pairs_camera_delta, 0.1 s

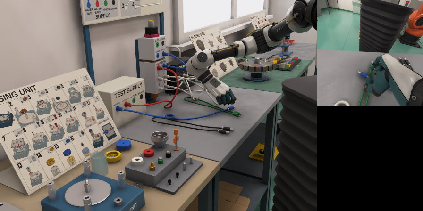R 306 -10 1487, 39 75 53, 56 26 -79, 12, tips 17 28 106, 18 67 107, 7 43 75, -10 40 66, -21 39 60. Base. Camera 548, -4 -94 -34

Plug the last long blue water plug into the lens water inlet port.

position x=+11 y=+18 z=+10 rotation rx=+0.3 ry=+0.0 rz=-0.1 grip=+1 thumb thumb_x=+0 thumb_y=+0 thumb_z=+0 index index_x=+0 index_y=+0 index_z=+0 ring ring_x=+0 ring_y=+0 ring_z=+0 little little_x=+0 little_y=+0 little_z=+0 | base forward=+0 left=+0 turn_left=+0.0
